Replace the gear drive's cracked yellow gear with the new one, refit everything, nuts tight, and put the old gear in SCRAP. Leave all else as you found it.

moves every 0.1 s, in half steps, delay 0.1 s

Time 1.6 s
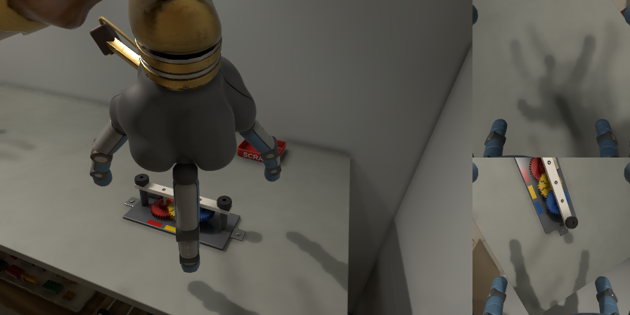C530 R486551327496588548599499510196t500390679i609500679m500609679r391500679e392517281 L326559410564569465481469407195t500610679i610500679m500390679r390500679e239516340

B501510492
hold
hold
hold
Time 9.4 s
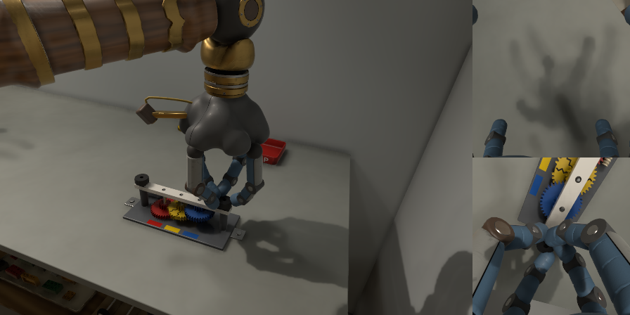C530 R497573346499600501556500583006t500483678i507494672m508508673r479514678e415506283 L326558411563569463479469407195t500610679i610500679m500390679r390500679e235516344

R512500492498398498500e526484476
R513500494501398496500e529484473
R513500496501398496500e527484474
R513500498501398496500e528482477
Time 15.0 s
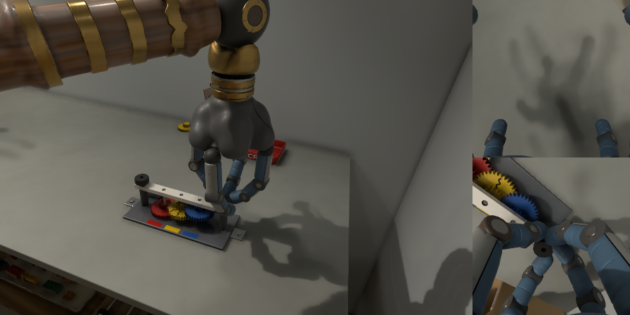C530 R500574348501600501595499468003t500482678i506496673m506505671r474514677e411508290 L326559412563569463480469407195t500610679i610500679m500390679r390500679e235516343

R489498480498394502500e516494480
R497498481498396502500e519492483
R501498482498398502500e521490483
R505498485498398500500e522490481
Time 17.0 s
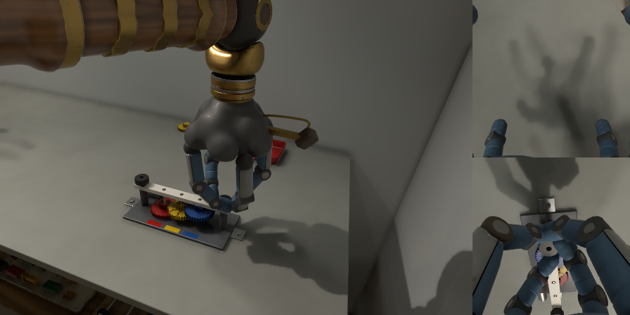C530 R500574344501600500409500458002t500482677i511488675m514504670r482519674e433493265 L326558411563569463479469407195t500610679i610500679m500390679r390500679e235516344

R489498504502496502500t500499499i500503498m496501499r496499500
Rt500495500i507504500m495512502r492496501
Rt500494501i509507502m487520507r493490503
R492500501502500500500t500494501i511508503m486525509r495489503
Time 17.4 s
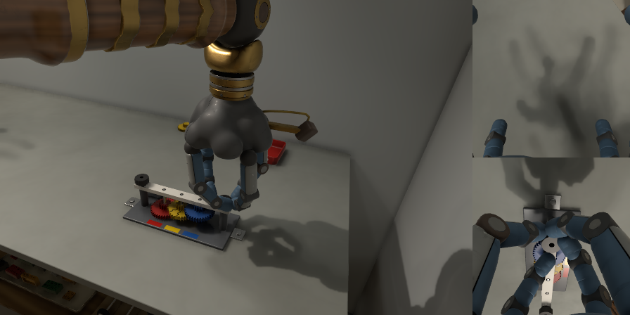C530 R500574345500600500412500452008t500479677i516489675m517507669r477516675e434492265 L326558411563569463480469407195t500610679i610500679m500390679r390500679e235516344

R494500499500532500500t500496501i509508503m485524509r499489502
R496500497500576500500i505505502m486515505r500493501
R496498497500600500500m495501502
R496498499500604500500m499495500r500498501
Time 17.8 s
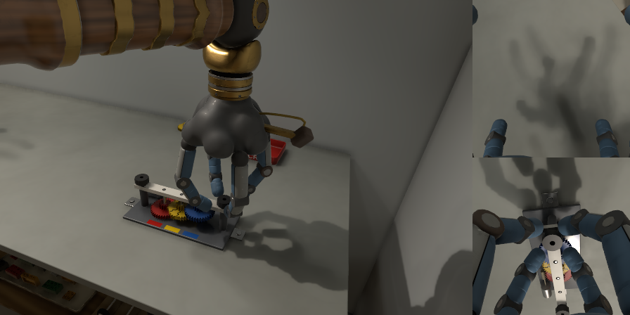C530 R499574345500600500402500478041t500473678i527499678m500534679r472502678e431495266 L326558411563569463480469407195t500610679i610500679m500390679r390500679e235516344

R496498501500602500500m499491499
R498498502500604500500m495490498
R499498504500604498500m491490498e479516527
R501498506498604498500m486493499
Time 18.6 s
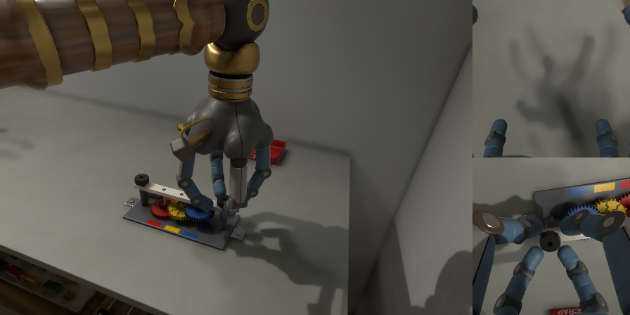C530 R499574345500600500491500600034t500473678i528498679m499526679r472500679e417505280 L326558412563569463479469407195t500610679i610500679m500390679r390500679e235516344

R498498502500602500500i499504500
R497498504500600500500i499505500
R499496506500600500500i500512500
R499498506500600498500i501513500
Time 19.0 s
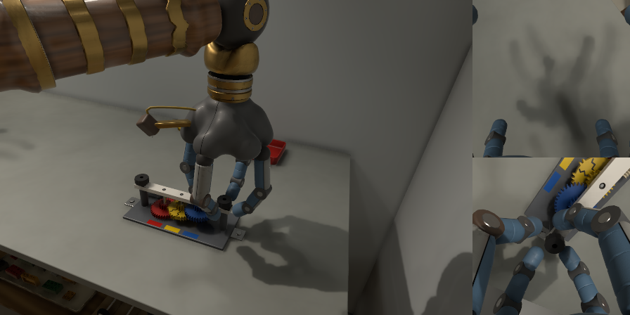C530 R499574344499600500556500583036t500472679i527491678m500528679r472500679e415507283 L326558411563569463479469407195t500610679i610500679m500390679r390500679e235516344

R498498500500598498500i501503500e490504512
R499496496500598500500
R498496498500598500500
R496498499500598500500i500499500
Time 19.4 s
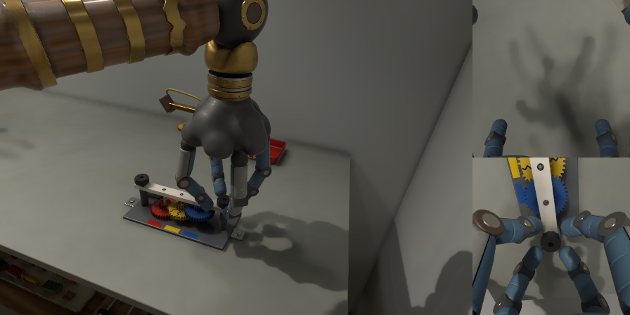C530 R499573345500600500598500522036t500472679i528501678m500528679r472500679e413508287 L326558412563569463479469407195t500610679i610500679m500390679r390500679e235516344

R497496504500598500500t500501499
R500496510500598498500t500502499
R503496519503600496500e498500514
R510496524503604494500t500502499i488502497e500498512
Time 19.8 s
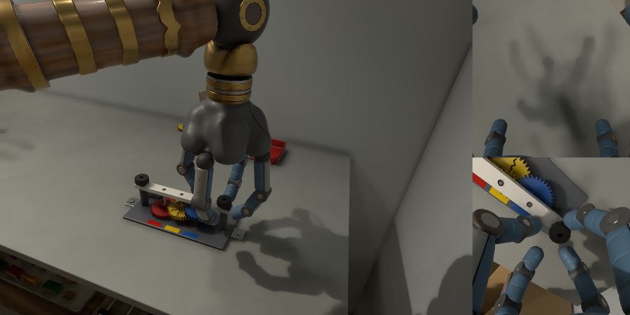C530 R498574341498600498587501450037t500471679i538498682m500528679r472500679e410509290 L326558411563569463479469407195t500610679i610500679m500390679r390500679e235516344

R510500514500606498500i489501497e500500514
R500500502500602498500t500502500i496500499m500498500r503500500e490504512
R495496495502600498500t500504500i495500500m500495500r506500500
R495494493502598498500r501498499
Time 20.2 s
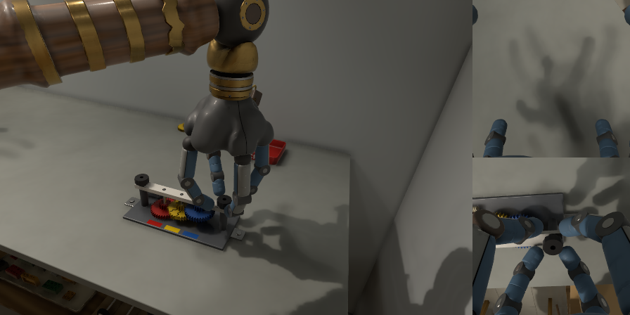C530 R499574346500600499528499404035t500473678i526500678m500528679r472502679e409509293 L326559412563569463480469407195t500610679i610500679m500390679r390500679e235516344

R496494499500566500500t500504500i496500500m500495500
R499496504500526500500t500504500i495500500m500495500
R501496504500504498500t500499500i499500500m500495500
Rm500495500
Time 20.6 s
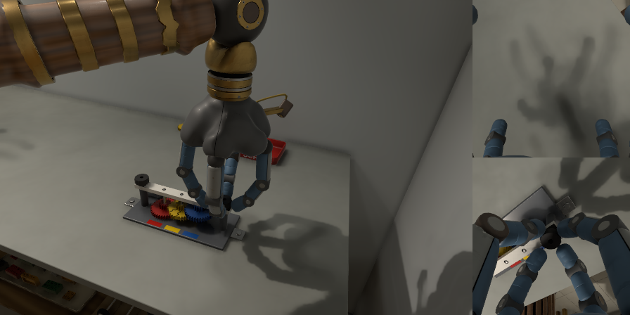C530 R499573345499600500479500402025t500477679i523500679m500522679r473502679e408509295 L326558411563569463479469407195t500610679i610500679m500390679r390500679e235516344

R498498498500496500500t500503499i495500498m500496498r503499499
R496498497500466500500t500512495i483500492m500485491r514500493
R498498500502426500500t500519491i474500485m500475484r524500487
R498496500502406500500t500519489i471499482m501472482r525500486e511498486
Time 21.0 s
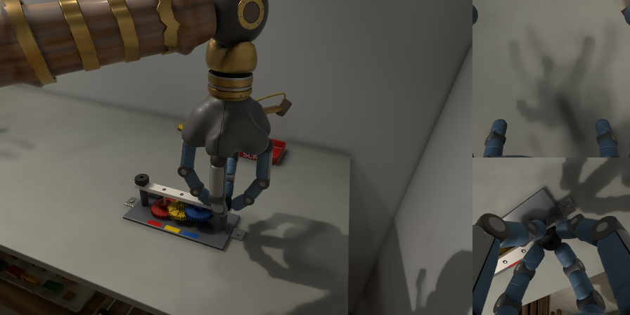C530 R499573345500600500490500401021t500479678i521501679m499519679r477500677e408509295 L326558411563569463479469407195t500610679i610500679m500390679r390500679e235516344

R496496499500400498500r520500488
R496496499500400498500m503473482
R496494499500402500500
R496496499500402500500e515492486
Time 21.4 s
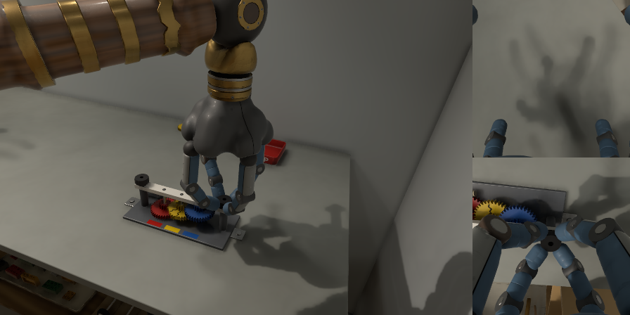C530 R499574345501600500560500420018t500481678i519501678m498519678r481500675e409509292 L326558411563569463479469407195t500610679i610500679m500390679r390500679e235516344

R496496499500402500500
R496494499500402500500
R496494499500400502500
R496494499500400502500m504473483r519501489e517494483
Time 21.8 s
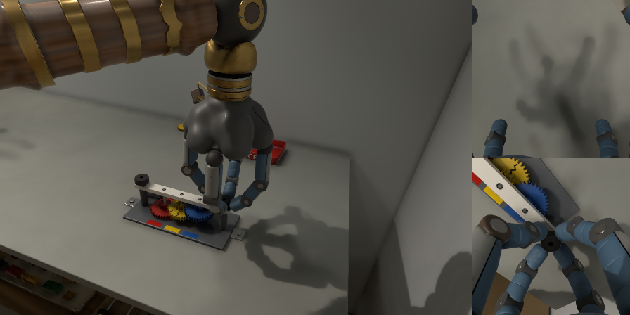C530 R499574345501600500598499483018t500481678i519501678m498519678r480500675e411508289 L326558411563569463479469407195t500610679i610500679m500390679r390500679e235516344

R496494497500402500500
R496494497500402500500
R496494497500402500500
R496494497500402500500e518490481
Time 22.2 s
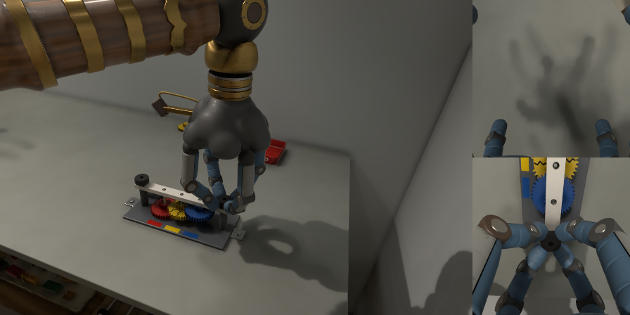C530 R499574345500600500583500556018t500481678i518501678m498519678r480500675e413507285 L326558411563569463479469407195t500610679i610500679m500390679r390500679e235516344

R496494497500400500500i474497483m505473482
R496494497502398500500
R496494497502398500500e522488479
R496494497500398500500
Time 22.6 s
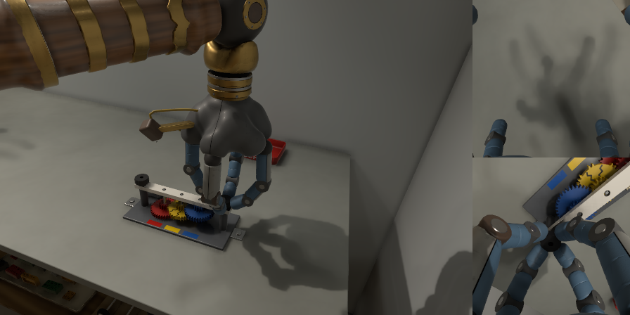C530 R499574345500600500521500598018t500481678i518501678m499519678r480500675e416506281 L326558411563569463479469407195t500610679i610500679m500390679r390500679e235516344

R496494497500398500500
R498494500500396500500e528484477
R498494500500396500500
R498494498502398500500t500519489i474499483m505474483r519501488
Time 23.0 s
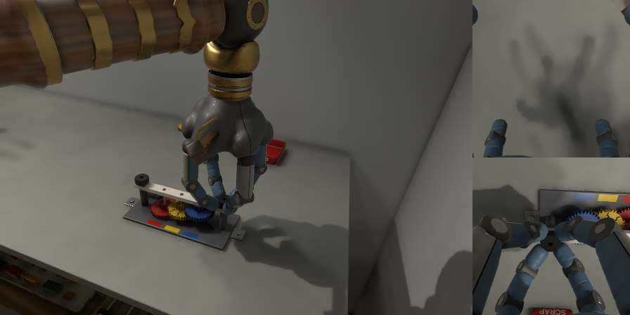C530 R499574345500600500445500583018t500480678i519500678m499518678r480500675e421503276 L326559411563569463479469407195t500610679i610500679m500390679r390500679e235516344

R498494498502398500500e529476473
R498494498500396498500
R498494500500396498500t500515491i478499487m504479487r515501491
R498494500502396500500t500506497i491500496m502491496r506500497
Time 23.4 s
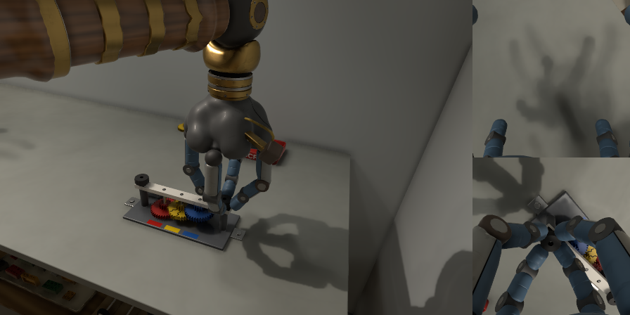C530 R499574345500600500402500519018t500480678i519500678m500518678r481501675e427498269 L326558411563569463479469407195t500610679i610500679m500390679r390500679e235516344

R498494500502398502500t500499500i500500499m499500500r499500500
R496494497502434500500t500499500i501500500m500501500r499500500
R496496499502476500500t500498499i501500499m500502499r498500500
Rt500498499i501500499m501502499r498500499
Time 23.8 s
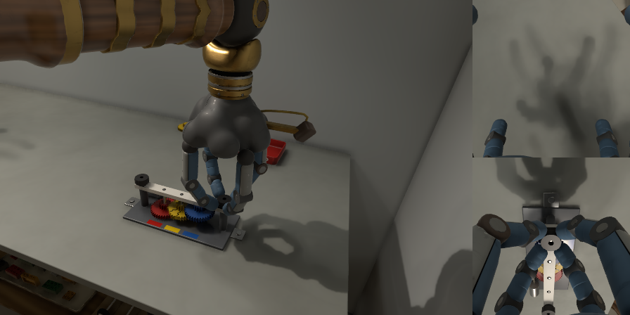C530 R499573345500600500412500452022t500478679i521501679m499520679r479500676e433493265 L326558411563569463479469407195t500610679i610500679m500390679r390500679e235516344

Rt500497499i503499499m500504499r496500500
R498496498t500497500m500503500r498500500
R498496498500518500500r500500501
R498498498500560500500i503500501m500503501e487512514
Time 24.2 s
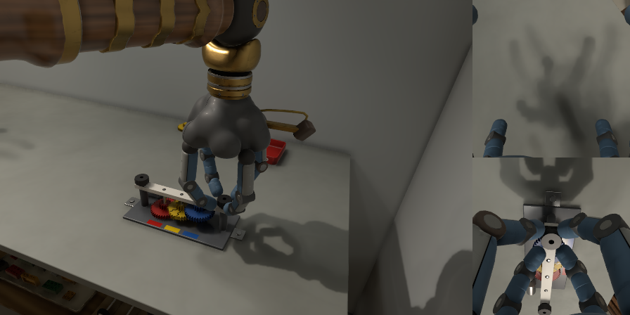C530 R499573345500600500413500451029t500475678i524500678m499523678r476500675e433493265 L326558411563569463479469407195t500610679i610500679m500390679r390500679e235516344

R498498500500594500500t500499501i503500501m500504501r499500502
R498498500498604500500t500498501r497500503
R496498499498604500500i502500500
R498498500498604500500m501501500r497500501
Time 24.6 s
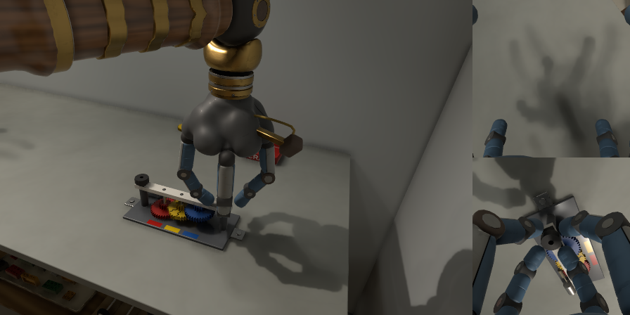C530 R499573345499600500400499510034t500473678i526500679m499527679r475500677e428498269 L326558411563569463479469407195t500610679i610500679m500390679r390500679e235516344

R498498500500604500500
R498498498500602498500r499500500
R496498497498602500500e482514523
R496498499498604500500
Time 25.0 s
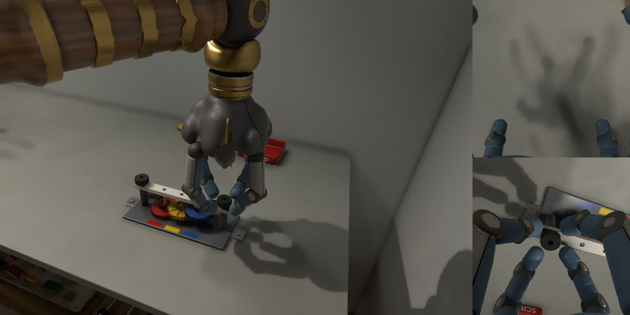C530 R499573345500600501438499578036t500472679i528500679m500527679r473500678e421503275 L326558411563569463479469407195t500610679i610500679m500390679r390500679e235516344

R500496500498604500500
R498498502500602500500
R498498500500602500500
R496498499500600500500e491504519
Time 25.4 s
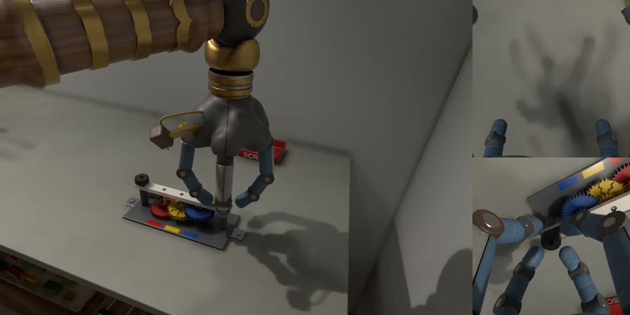C530 R499573345500600500512500599036t500472679i528500679m500528679r472500679e417506280 L326558411563569463479469407195t500610679i610500679m500390679r390500679e235516344

R498496498498600500500
R498496498498598500500
R496498499500598500500
R498498500500598500500
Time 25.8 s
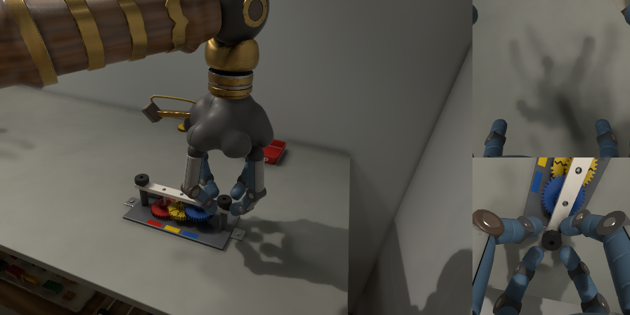C530 R499573345500600500578500562036t500472679i528500679m500528679r472500679e414507285 L326558411563569463479469407195t500610679i610500679m500390679r390500679e235516344

R498496500500598500500e494502513
R498496500500598500500
R498498498500598500500
R496498499500598500500
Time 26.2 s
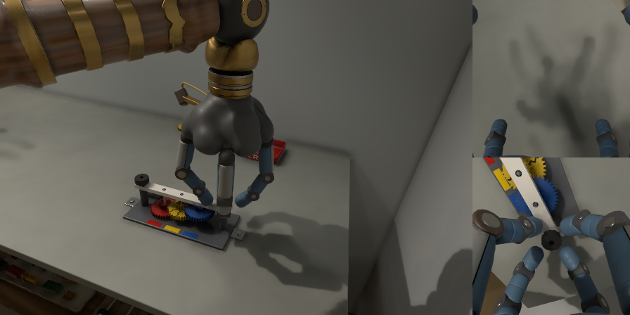C530 R499573345500600500600500491036t500472679i528500679m500528679r472500679e412508288 L326558411563569463479469407195t500610679i610500679m500390679r390500679e235516344

R498496500498598500500
R498496500498598500500e496502511
R498498500500598500500
R498498498500598498500
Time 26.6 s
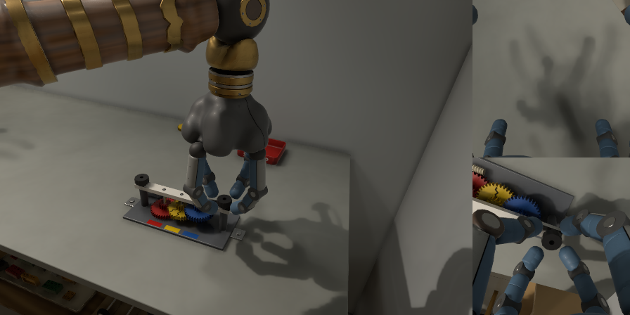C530 R499573345499600500566500425036t500472679i528500679m500528679r472500679e410509292 L326559411563569463479469407195t500610679i610500679m500390679r390500679e235516344

R496498497500598500500t500505500i496500500m500496500r504500500
R496498499500598500500
R498496500498580500500t500505500i496500500m500495500r505500500e499498506
R498496500498540500500t500505500i495500500m500495500r505500500
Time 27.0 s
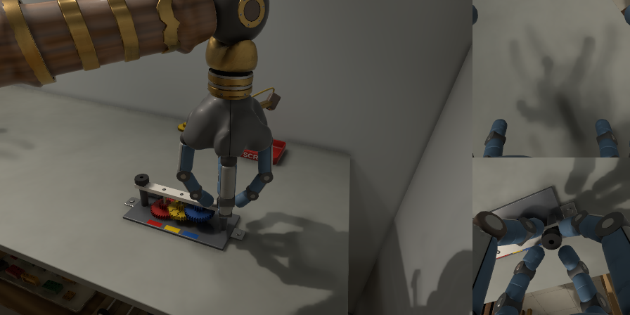C530 R499573345500600501497501400030t500476679i525500679m500525679r475500679e408509295 L326558411563569463479469407195t500610679i610500679m500390679r390500679e235516344

Rt500505500i495500500m500495500r505500500
R498498498t500505500i495500500m500495500r505500500
Rt500499500i500500499m500499500r505500500
R496498497500480498500t500505497i494500497m500494497r505500497
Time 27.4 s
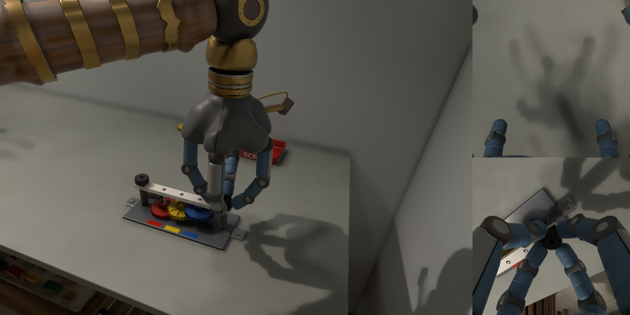C530 R499573345500600500479500402022t500480680i522500679m500521680r479500679e408509295 L326558411563569463479469407195t500610679i610500679m500390679r390500679e235516344

R498500498500442498500t500513493i483500491m500484491r515500491
R498498500500412500500t500520489i473500484m500474484r524500484
R498496500500402500500t500521487i471499482m501472482r527501482
R498496498502400500500t500520488
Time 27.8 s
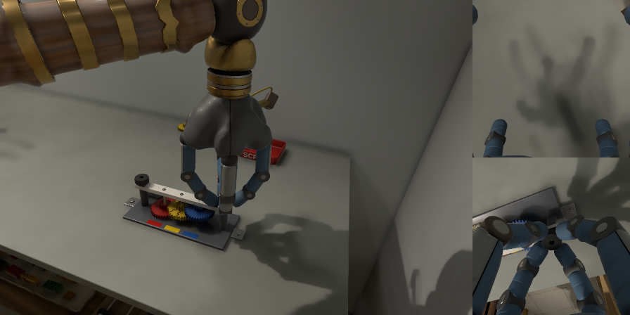C530 R499573345500600500518500402019t500481679i520501678m499520679r481499678e408509294 L326558411563569463479469407195t500610679i610500679m500390679r390500679e235516344

R498496498502400500500i473498483e513496484
R498496498500402500500i473497483m502472482
R498496500500402500500
R498496500500402500500
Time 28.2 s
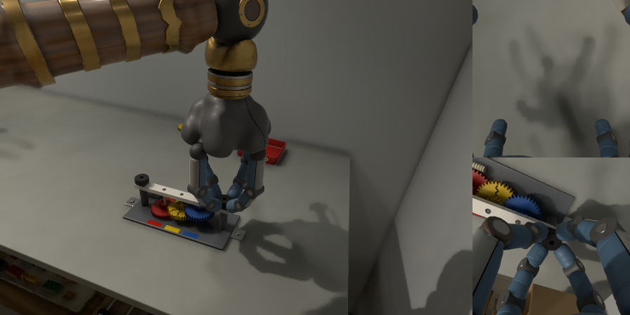C530 R499573345500600500581500441018t500482678i520501678m499520678r482499678e410509290 L326558411563569463479469407195t500610679i610500679m500390679r390500679e235516344

R498496500500402500500e513494484
R498496500500402500500
R498496500502402500500
R496496499502402500500
